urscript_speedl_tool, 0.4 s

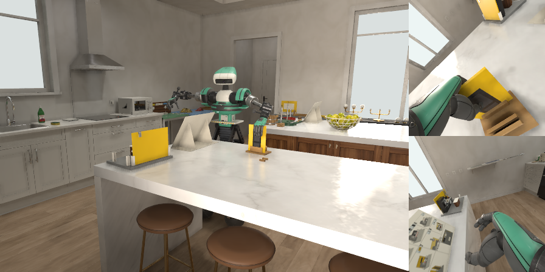R -275 228 2578, 40 65 -65, -85 0 -52, 60, tips 16 9 125, 24 84 125, 6 84 125, -10 40 66, -22 39 59. L 393 386 2038, 1 100 0, 65 -1 76, 0, tips 17 -41 123, 23 -56 123, 4 -56 122, -13 -63 122, -28 -64 109. Base. Camera 519, 0 19 98, 100 0 0

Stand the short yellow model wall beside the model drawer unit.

speedl(in_tool([0.000, 0.000, 0.000, 0.00, 0.00, 0.00]), a=5) # right
rq_move(95) # right
set_thumb([0.000, 0.000, 0.000]) # right
set_index([0.000, 0.000, 0.000]) # right
set_middle([0.000, 0.000, 0.000]) # right
set_ring([0.000, 0.000, 0.000]) # right
set_little([0.000, 0.000, 0.000]) # right
speedl(in_tool([0.001, 0.002, -0.036, 0.00, 0.00, 0.00]), a=5) # left
rq_move(255) # left
set_thumb([0.000, 0.000, 0.000]) # left
set_index([0.000, 0.000, 0.000]) # left
set_middle([0.000, 0.000, 0.000]) # left
set_ring([0.000, 0.000, 0.000]) # left
set_little([0.000, 0.000, 0.000]) # left
set_base([0.000, 0.000, 0.000])
